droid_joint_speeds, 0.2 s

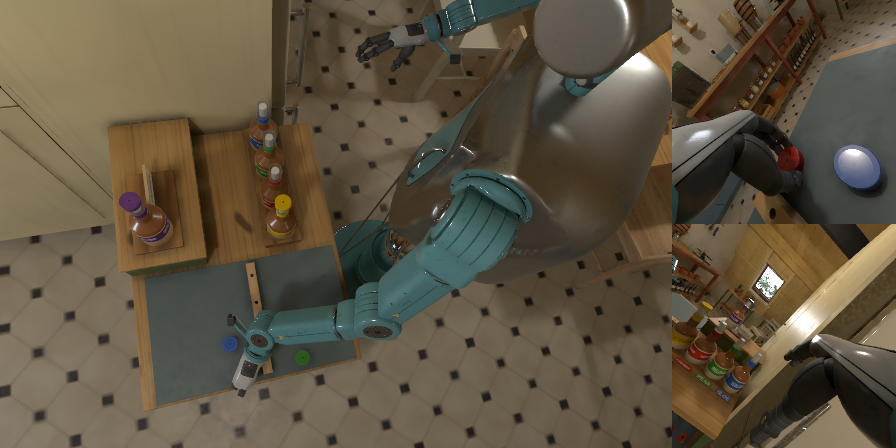R joints 0 72 -39 125 30 -7 22, 354 -201 332, 33 34 -88, 62 63 48, 96, tips 15 -12 123, 21 106 124, 4 106 125. L joints -2 19 25 50 -23 -52 95, 193 600 22, 0 0 -100, 27 -96 0, 33, tips 16 -23 124, 24 -71 125, 6 -72 125. Torso joints 547. Base. Camera 165 535 1194, 4 -33 -94, -83 -54 15

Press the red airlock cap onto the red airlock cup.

[-0.01, 0.00, 0.01, 0.00, 0.00, 0.00, 0.00, 0.00, 0.000, 0.000, 0.000, 0.000, 0.000, 0.000, 0.000, 0.000, 0.000, -0.19, -0.05, 0.07, 0.52, 0.12, -0.30, -0.18, 0.82, 0.000, 0.000, 0.000, 0.000, 0.000, 0.000, 0.000, 0.000, 0.000, 0.000, 0.000, 0.000, 0.00]
